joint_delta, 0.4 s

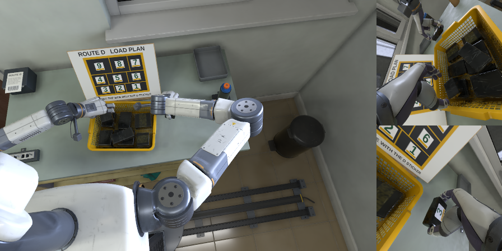R joints 73 52 -102 113 36 -75 82, 502 -245 94, -14 -15 -98, 98 -17 -11, 80, tips 16 1 124, 23 96 125, 6 96 125, -10 43 56, -22 42 51. L joints 57 41 -79 109 51 -47 -11, 513 58 120, 31 7 -95, -24 97 0, 63, tips 15 -8 124, 23 -85 125, 6 -86 125, -10 -40 66, -21 -39 60. Torso joints 818. Base. Camera 46 -255 1052, 35 -6 -93, -15 -99 1

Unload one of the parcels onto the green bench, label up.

R450450433447359473555485t501528499i500486502m500487499r500499500l500500500 L500500500500500500501499t500500500i500499500m500500500r500500500l500500500 B500500500
